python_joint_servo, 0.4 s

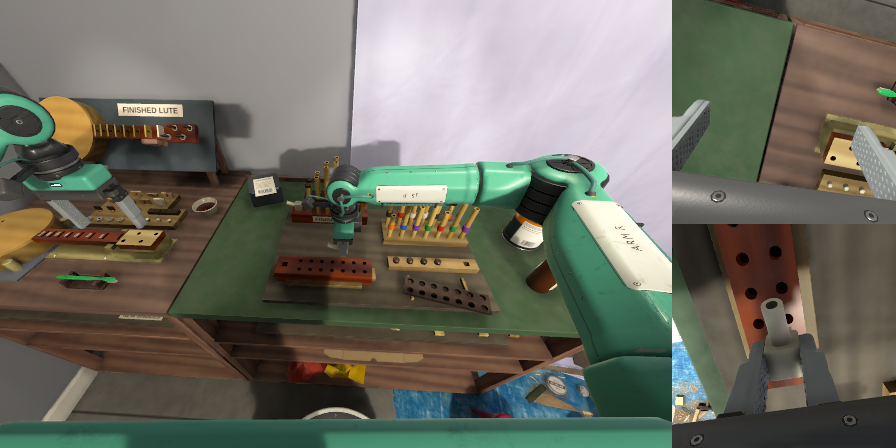R joints 92 21 -99 99 -90 81 -9, 550 -21 1031, 0 0 -100, 100 -5 0, 24. L joints 102 79 -85 110 98 -105 32, 480 468 1199, 0 0 -100, 0 100 0, 110. Torso joints 730. Base. Camera 137 2 1524, 72 0 -70, -1 -100 0
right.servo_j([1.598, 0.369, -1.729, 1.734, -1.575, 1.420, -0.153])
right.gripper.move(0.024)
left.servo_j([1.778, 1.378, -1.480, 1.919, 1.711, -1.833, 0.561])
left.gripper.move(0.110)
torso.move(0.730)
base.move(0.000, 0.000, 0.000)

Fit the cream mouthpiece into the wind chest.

right.servo_j([1.580, 0.135, -1.705, 1.560, -1.568, 1.432, -0.092])
right.gripper.move(0.001)
left.servo_j([1.781, 1.377, -1.478, 1.918, 1.713, -1.836, 0.563])
base.move(0.000, 0.000, 0.001)
